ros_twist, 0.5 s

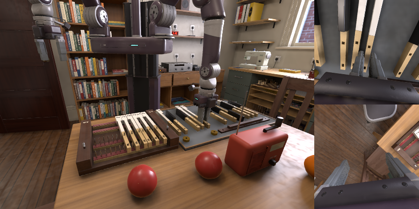R 347 -219 296, 0 0 -100, 0 100 0, 94. L 221 432 32, -1 0 -100, -62 78 0, 18. Base. Camera 861 391 341, -90 -25 -36, -27 96 1

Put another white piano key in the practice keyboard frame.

right_twist: {linear: {x: 0.000, y: 0.000, z: 0.000}, angular: {x: 0.00, y: 0.00, z: 0.00}}
right_gripper: {position: 0.094}
left_twist: {linear: {x: 0.001, y: 0.001, z: -0.002}, angular: {x: 0.00, y: 0.00, z: -0.02}}
left_gripper: {position: 0.000}
cmd_vel: {linear: {x: 0.000, y: 0.000}, angular: {z: 0.000}}
